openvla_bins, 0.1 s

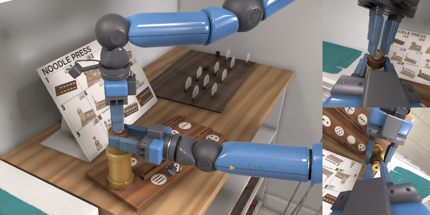R -105 35 865, -2 86 50, 15 50 -85, 24. L -104 68 884, -95 -19 26, 32 -47 82, 47. Base. Camera 670, 1 -86 -50

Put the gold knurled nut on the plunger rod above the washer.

128 128 128 128 128 128 37 128 128 128 128 128 128 81 128 128 128
